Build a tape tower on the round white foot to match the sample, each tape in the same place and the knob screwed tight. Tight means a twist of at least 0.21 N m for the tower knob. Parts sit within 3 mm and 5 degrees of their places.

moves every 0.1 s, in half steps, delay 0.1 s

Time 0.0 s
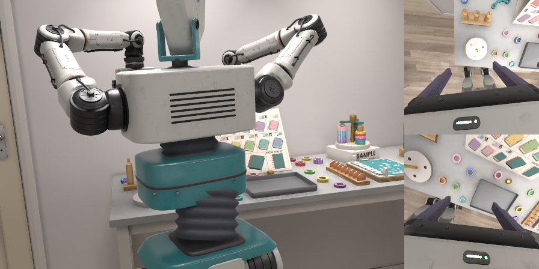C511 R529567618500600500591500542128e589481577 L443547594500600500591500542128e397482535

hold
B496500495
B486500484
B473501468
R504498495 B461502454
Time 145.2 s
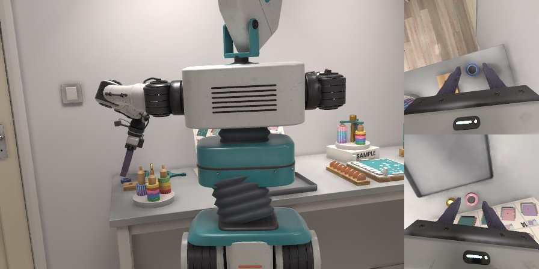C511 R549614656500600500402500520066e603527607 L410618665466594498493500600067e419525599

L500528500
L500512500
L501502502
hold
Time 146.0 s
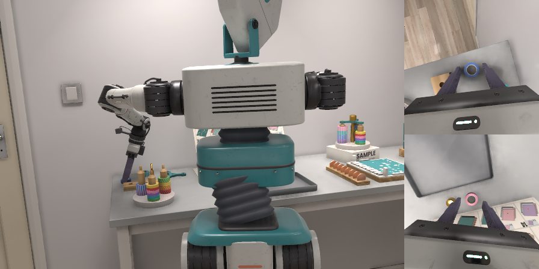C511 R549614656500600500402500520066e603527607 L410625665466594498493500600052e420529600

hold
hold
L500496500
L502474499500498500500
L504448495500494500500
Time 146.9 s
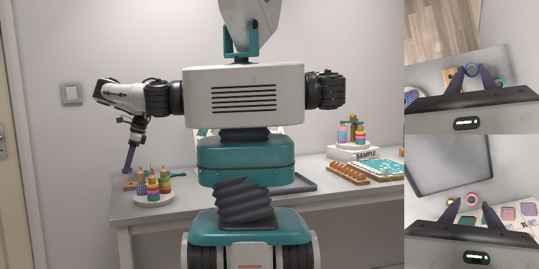C511 R549614656500600500402500520066e603527607 L414610661466594496486499599045e416521597

L567456422497478499500e483466477
L566460420497478499500e485478481
L565462418497480499500
L566462415497480499500
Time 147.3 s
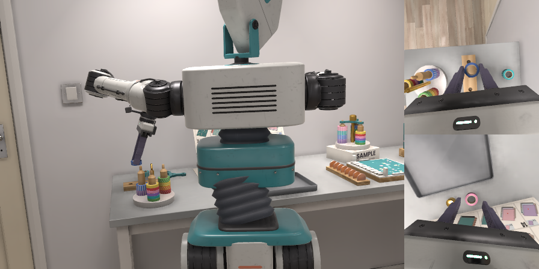C511 R549614656500600500402500520066e603527607 L428599645467594491471499596045e411514591

L566464415497478499500
L567466417497478499500
L569468416497480499500
L568470419497480499500
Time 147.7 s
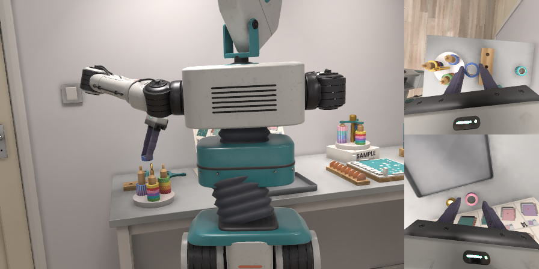C511 R549614656500600500402500520066e603527607 L444590625469594486455499589045e409511587

L564478423497482499500
L556490434497484499500e513488511
L536502456e512490510
L517508480
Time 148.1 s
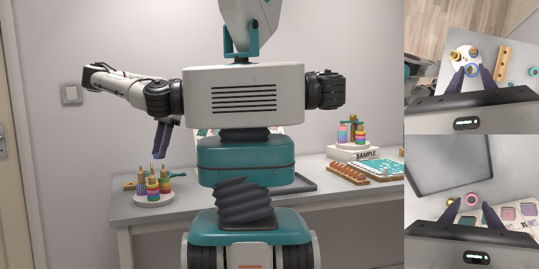C511 R549614656500600500402500520066e603527607 L457586611471594482445499583045e411508589

L507508492
L504506498
hold
hold
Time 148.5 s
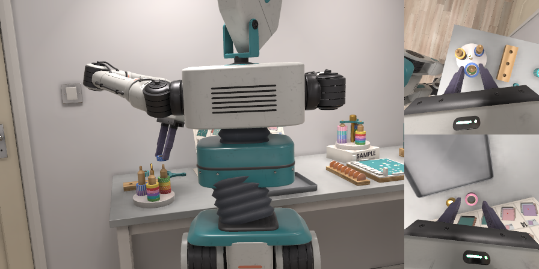C511 R549614656500600500402500520066e603527607 L459588609472594481445500583045e411509589

hold
L497520499
L496542497
L498556496
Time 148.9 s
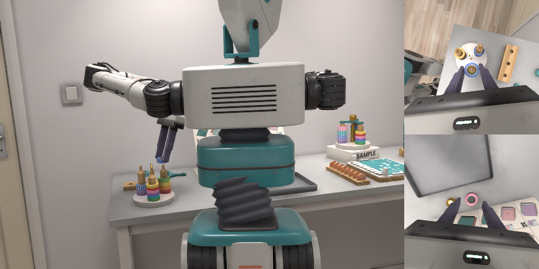C511 R549614656500600500402500520066e603527607 L458591609472594481445500583045e411509590

L502558499
L500550500
L500536500
L500520500
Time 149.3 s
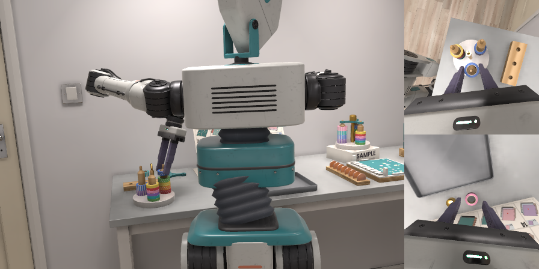C511 R549614656500600500402500520066e603527607 L458603609472594481445500583045e412515592

L501508502500500500514
L500502500500500500511
hold
L500500500
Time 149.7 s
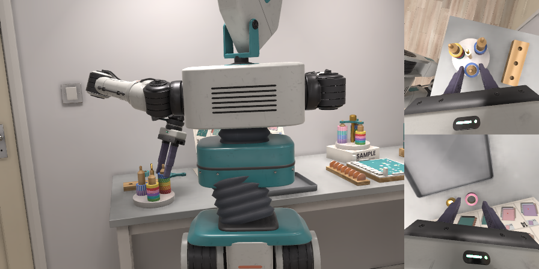C511 R549614656500600500402500520066e603527607 L458604609472594481445500583059e412516592

L500496500
L500474500
L499448503e494474489
L494430510500510500500e495466487
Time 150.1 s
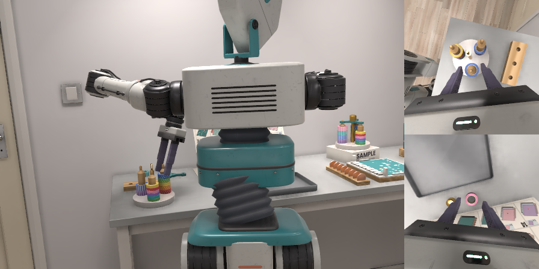C511 R549614656500600500402500520066e603527607 L458598609472594481445500583056e412513591

L487424523500520500500
L472444549498526501500
L457470577498530501504
L452496593501534502500
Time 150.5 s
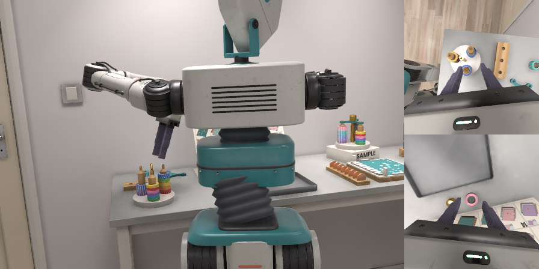C511 R549614656500600500402500520066e603527607 L452586619469594486461501592056e411509589

L455512598501536502506
L459520603501536502500e517504520
L460526605501536502503e517504520
L463530605503536501500e523510526
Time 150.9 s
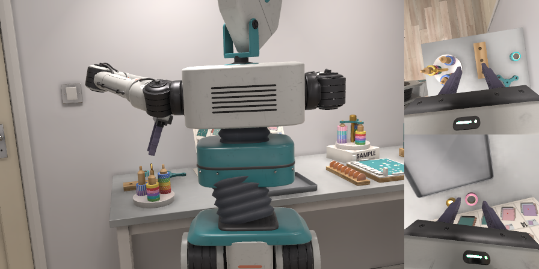C511 R549614656500600500402500520066e603527607 L443590641466594495487501599065e414510593

L466534604502536499500
L468536603502538499500
L468540603503538501500
L467544601503536501500
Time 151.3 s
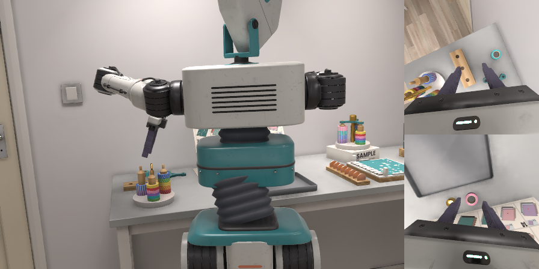C511 R549614656500600500402500520066e603527607 L435597663466594504514501599065e420514599

L468546598503536501504
L468552594503536501500
L472556585504534500500
L481550558504524500500
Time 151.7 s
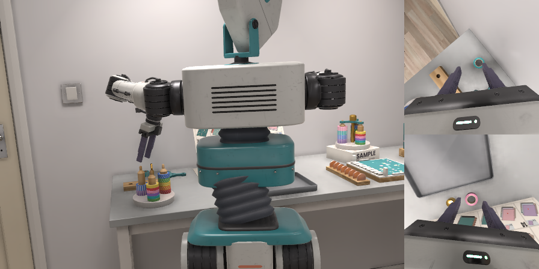C511 R549614656500600500402500520066e603527607 L429606681468594511537501593067e426520604

L491536530503512501497
L498520513
L500510504
L501504502502500499507
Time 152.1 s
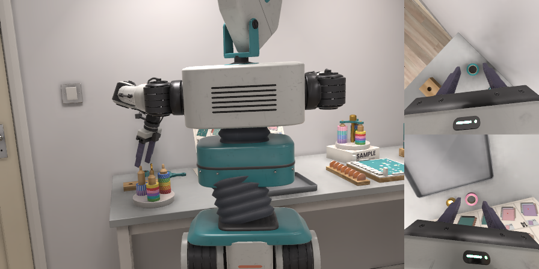C511 R549614656500600500402500520066e603527607 L427613687469594515544500590066e431527608

hold
hold
hold
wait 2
L500524500
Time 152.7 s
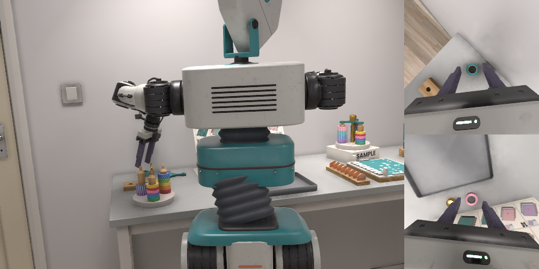C511 R549614656500600500402500520066e603527607 L427613687470594515544500590066e431527607

L502546499
L502552499
L500542500
L500526500
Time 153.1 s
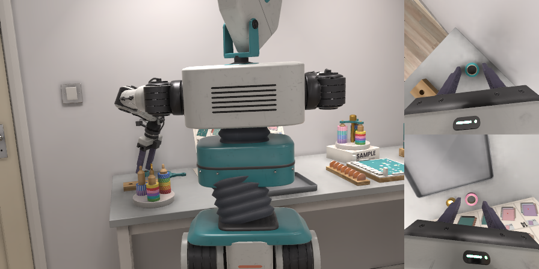C511 R549614656500600500402500520066e603527607 L427622687470594515544500590066e433531608

L500512500
hold
L500500500
L500500500500500500464
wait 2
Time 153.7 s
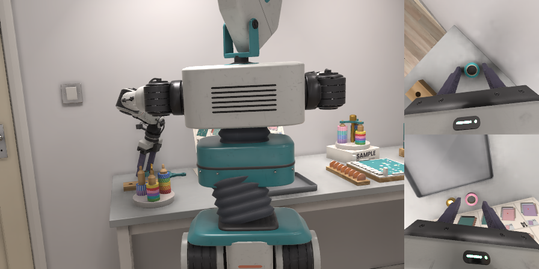C511 R549614656500600500402500520066e603527607 L427625687470594515544500590066e434533609

hold
hold
hold
L500496500
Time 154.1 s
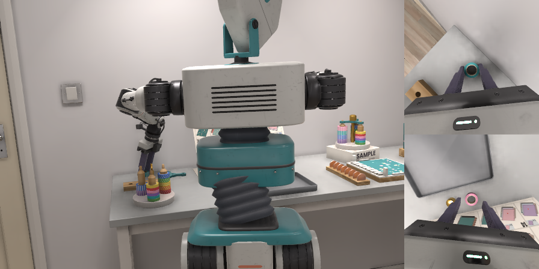C511 R549614656500600500402500520066e603527607 L427625687470594515544500590043e434533609

L500476500
L500454500500496500500
L503444496500484500500
L504444491498472501500
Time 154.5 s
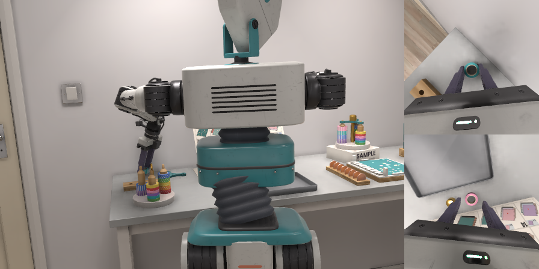C511 R549614656500600500402500520066e603527607 L427618687469594514542500591043e432529608

L509444486498466501500
L511442483500464500500e513468507
L515444476500462500500e508466503
L517446473500462500500
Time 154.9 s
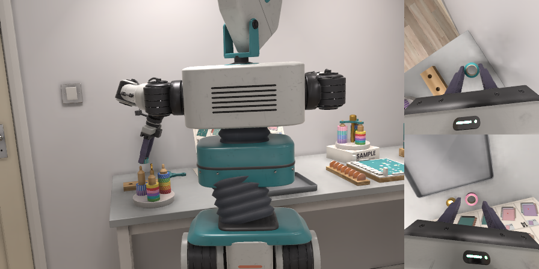C511 R549614656500600500402500520066e603527607 L429605684466594506517500599043e434522609

L522450468498464501500
L524454465498464501500
L525456462500464500500
L525458457500462500500
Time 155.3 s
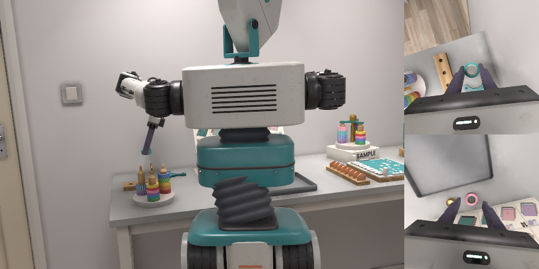C511 R549614656500600500402500520066e603527607 L434595677466594497489499599043e434516608

L526462455497462499500
L526464455497462499500
L528466454500464500500
L528468451500464500500
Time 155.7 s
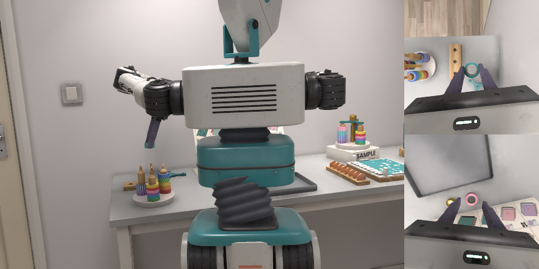C511 R549614656500600500402500520066e603527607 L440586667468594487461500592043e432512607

L527470448497462499500
L524472447497462499500
L519474447500462500500
L516472444500464500500
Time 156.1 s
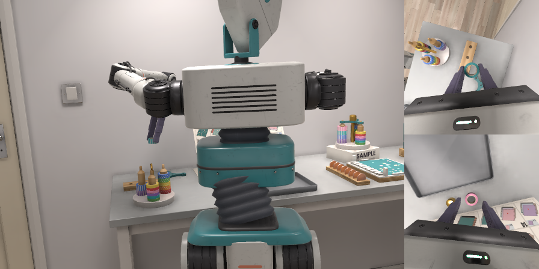C511 R549614656500600500402500520066e603527607 L445580657473594479440500580043e429510604

L512474442497464499500e474480476
L507476440497462499500e469482471
L500480439500462500500
L493482440500462500500
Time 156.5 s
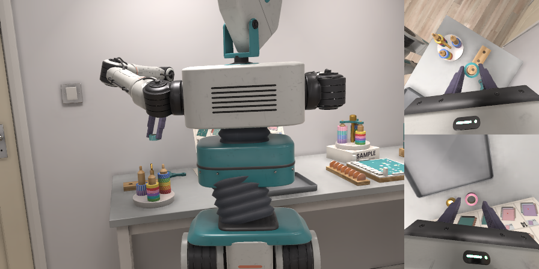C511 R549614656500600500402500520066e603527607 L448574643480594472418499557043e420506597

L489486440497462499500
L487490441497464499500
L484494440499464498500
L483496441500462500500
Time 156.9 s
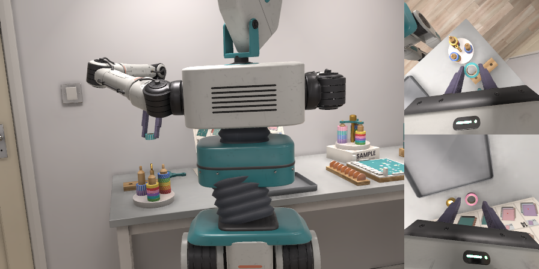C511 R549614656500600500402500520066e603527607 L445571629489594468405500532043e410507587

L483502441498462501500
L484508443497464499500
L484516445497464499500
L484522448500464500500
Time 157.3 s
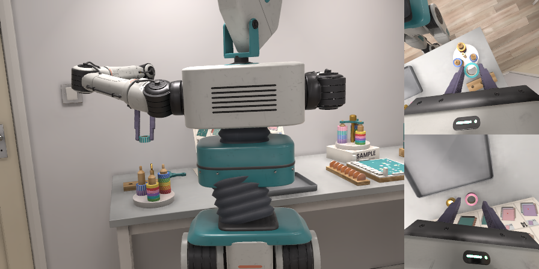C511 R549614656500600500402500520066e603527607 L442572617499594466400500503043e401512575

L487534455500464500500
L490544464498464501500
L494548476498468501500
L498548488500476500500
